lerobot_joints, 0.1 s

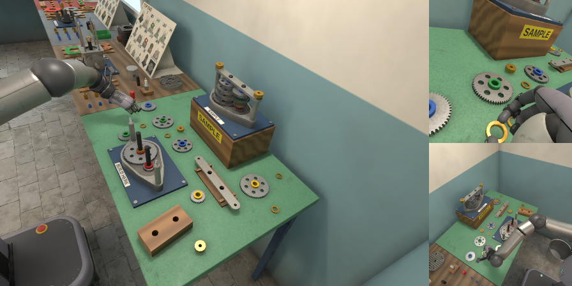R joints 106 -10 55 75 73 75 -21, 569 115 44, 39 24 -89, 50 -86 -2, 11, tips 14 22 91, 15 55 92, 5 37 56, -9 35 49. Torso joints 660. Base. Camera 343 -725 636, 46 59 -67, 83 -54 10
{"j1.pos": 105.8, "j2.pos": -9.5, "j3.pos": 55.1, "j4.pos": 75.0, "j5.pos": 73.3, "j6.pos": 75.2, "j7.pos": -20.9, "grip.pos": 14, "thumb_x.pos": 14.5, "thumb_y.pos": 22.1, "thumb_z.pos": 90.7, "index_x.pos": 14.5, "index_y.pos": 54.6, "index_z.pos": 92.0, "middle_x.pos": 5.2, "middle_y.pos": 37.0, "middle_z.pos": 56.2, "ring_x.pos": -8.9, "ring_y.pos": 35.1, "ring_z.pos": 49.5, "t1.pos": 659.7, "forward.pos": 0.0, "left.pos": 0.0, "turn_left.pos": 0.0}

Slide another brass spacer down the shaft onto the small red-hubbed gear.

{"j1.pos": 110.0, "j2.pos": -3.8, "j3.pos": 57.3, "j4.pos": 82.2, "j5.pos": 73.4, "j6.pos": 76.9, "j7.pos": -21.2, "grip.pos": 11, "thumb_x.pos": 13.6, "thumb_y.pos": 23.2, "thumb_z.pos": 89.9, "index_x.pos": 15.0, "index_y.pos": 51.6, "index_z.pos": 90.9, "middle_x.pos": 5.2, "middle_y.pos": 37.0, "middle_z.pos": 56.6, "ring_x.pos": -8.9, "ring_y.pos": 34.9, "ring_z.pos": 50.0, "t1.pos": 660.3, "forward.pos": 0.1, "left.pos": -0.1, "turn_left.pos": 0.0}
